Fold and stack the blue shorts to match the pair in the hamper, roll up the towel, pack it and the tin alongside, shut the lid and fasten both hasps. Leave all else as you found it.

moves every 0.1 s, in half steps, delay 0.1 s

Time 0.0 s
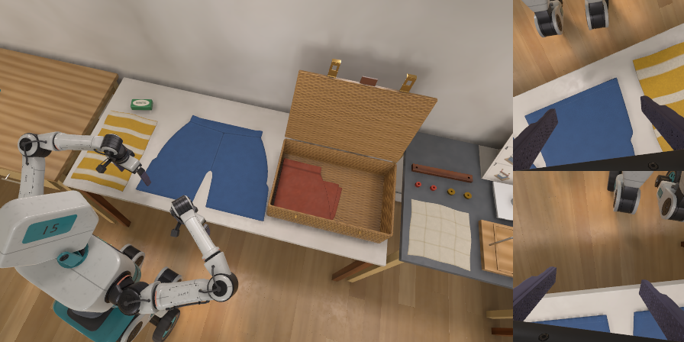C563 R443822344500600500413500549128e480765280 L378806396500600500413500549128e304749401

hold
B500500498
B500500493
B500500487
B500500480
B500500473
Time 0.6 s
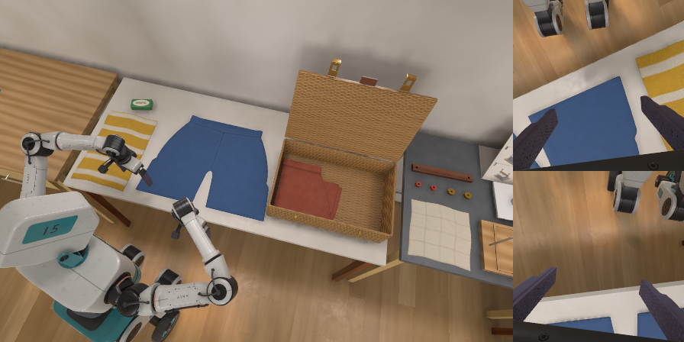C563 R444821342500600500414500551128e480765277 L381806395500600500414500551128e307749402

L502500499 B500500467
R501500498 B500500461
B500500456
B500500450
B500500445
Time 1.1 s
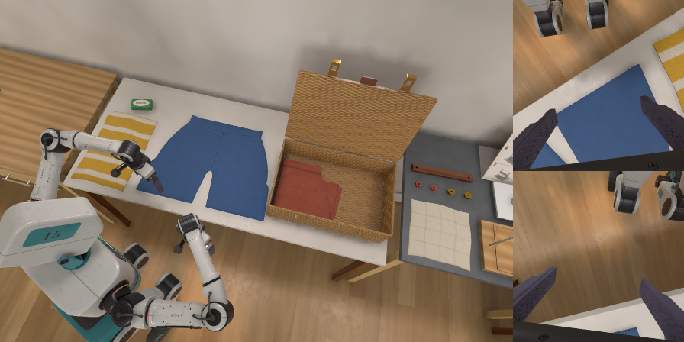C563 R451821327500600500422500563128e477765259 L396806389500600500422500563128e322749406

B500500440
B500500435
B500500431
B500500428
L501500498 B500500425
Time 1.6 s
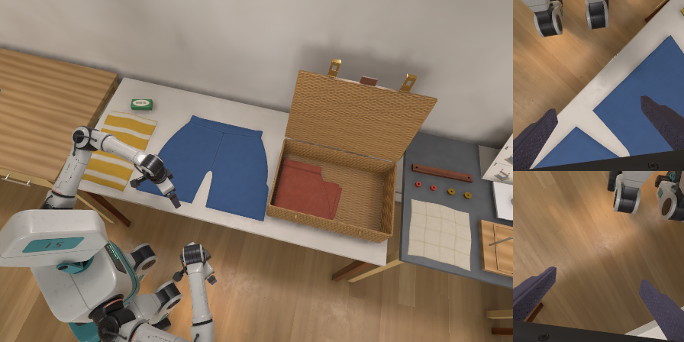C563 R456821300500600500440500580128e466765229 L419806374500600500440500580128e350749409

B500500422
R499500498 B500500419
B500500418
B500500417
B500500417
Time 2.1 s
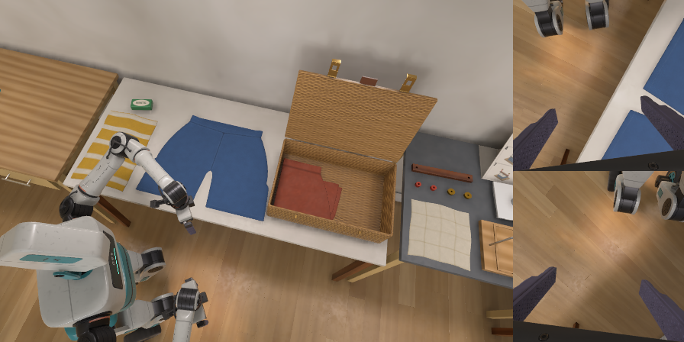C563 R455822270500600500464500593128e442765196 L439806351500600500464500593128e385749402

B500500417
B500500417
B500500418
B500500420
B500500422
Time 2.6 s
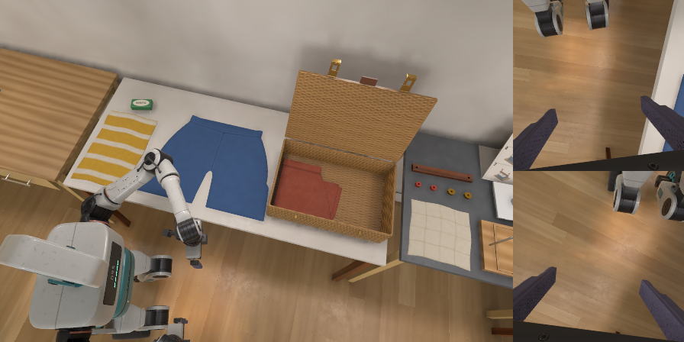C563 R441821234500600500499500600128e407765171 L454806315500600500499500600128e418749384

B500500425
B500500428
L501500502 B500500431
B500500435
B500500440
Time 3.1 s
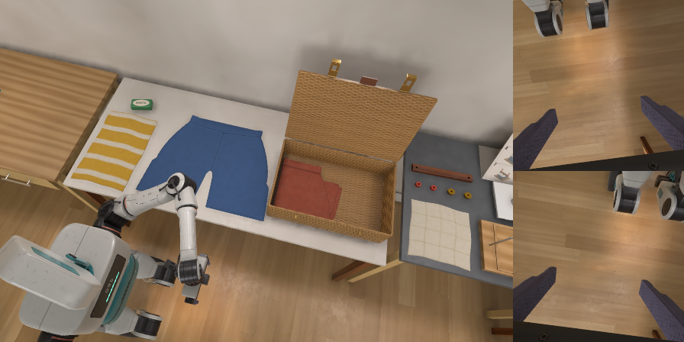C563 R421821210500600500526500596128e371765159 L456806285500600500526500596128e441749360

B500500445
B500500450
R502500501 B500500455
B500500461
B500500468
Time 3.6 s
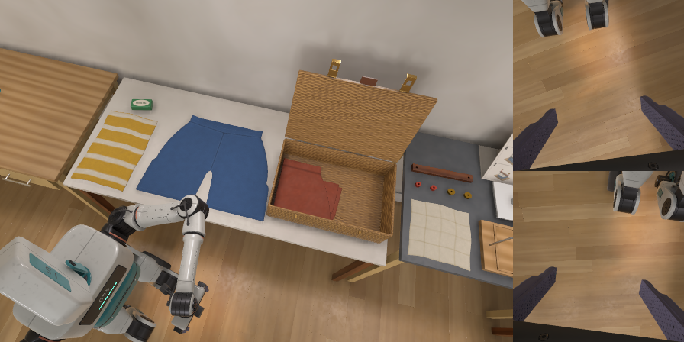C563 R404821197500600500545500589128e343765157 L453806264500600500545500589128e454749339

L501500502 B500500474
B500500480
B500500487
B500500494
B497500498
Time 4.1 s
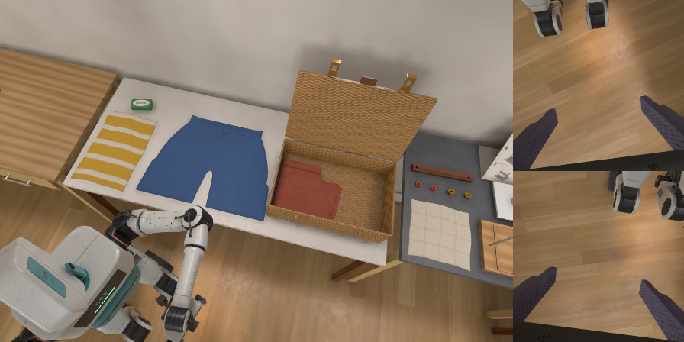C563 R396822193500600500552500586128e331765158 L451806255500600500552500586128e458749330

B488500500
B476500500
R499498502 B465500500
B455500500
B447500499
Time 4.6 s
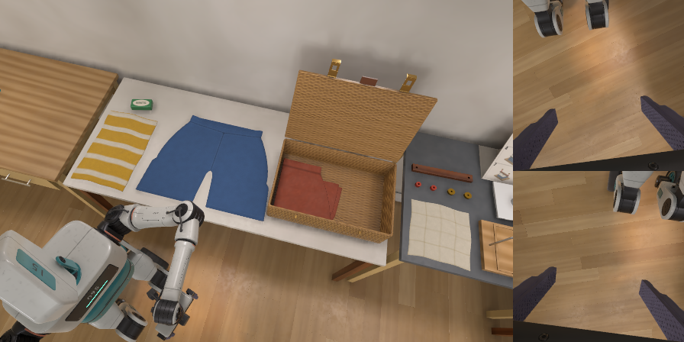C563 R386822199500600500552500586128e323765163 L441806261500600500552500586128e450750334

L499498502 B441500499
B438500500
B436500500
B436500500
B439500500
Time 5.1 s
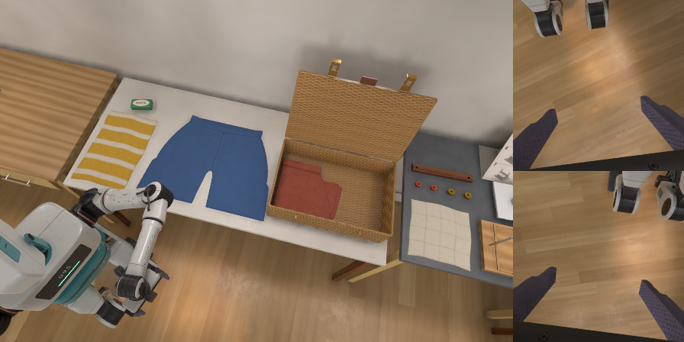C563 R358822216500600500552500585128e295765179 L412806279500600500552500586128e422749351

B444500500
B451500499
B459500499
B469500500
B480500500
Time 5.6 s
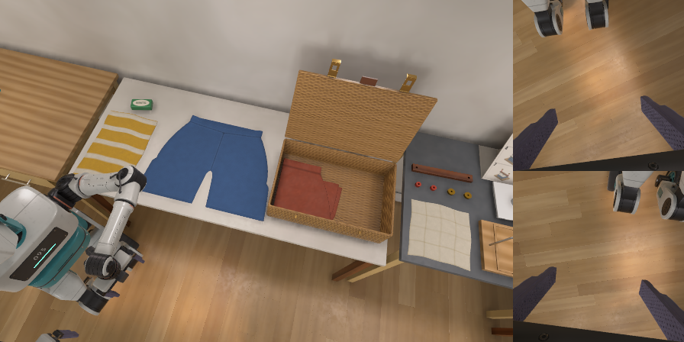C563 R334821231500600500552500585128e269765195 L388806293500600500552500585128e397749366

B492500501
B499500506
B501500518
B501500532
R501500502 B500500544
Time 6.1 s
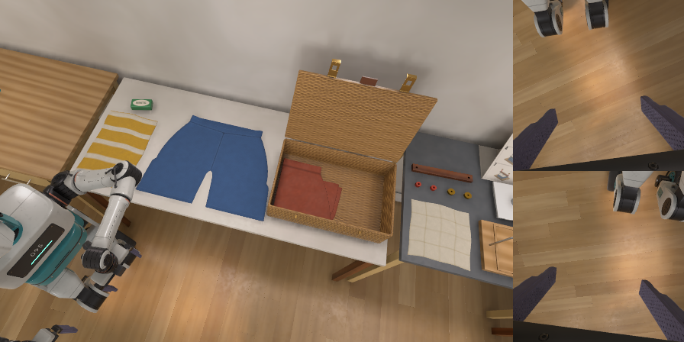C563 R333822233500600500550500587128e268765197 L386806297500600500550500587128e392749372

L501500502 B499500555
L501500502 B499500564
R501498502 B500500570
B500500572
B500500573
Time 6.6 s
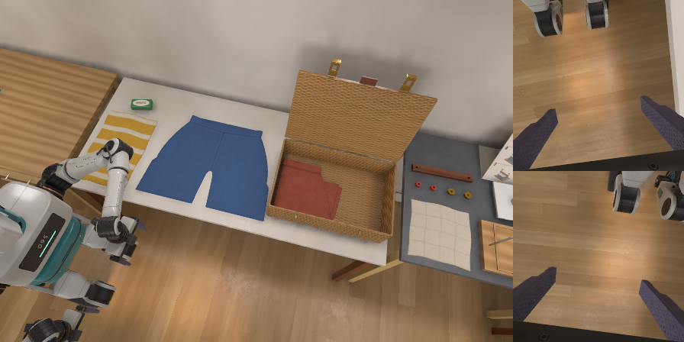C563 R356821249500600500527500596128e298765198 L391806324500600500527500596128e380750395

R500500500 B500500571
B500500567
L500500500 B500500559
B500500549
B500500538
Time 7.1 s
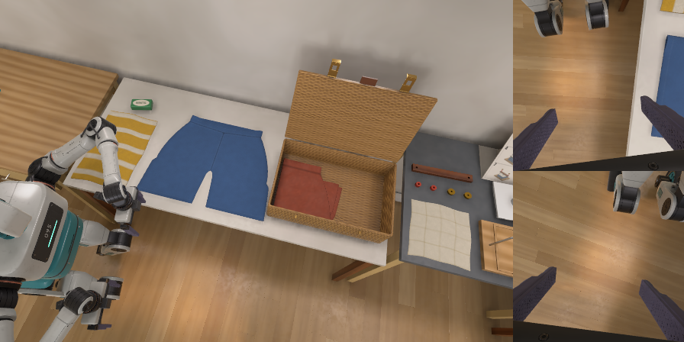C563 R374821271500600500502500600128e332765207 L389806352500600500502500600128e360750418

R499500498 B500500525
L499500498 B500500511
R499500496
R499500498 L501500498
hold
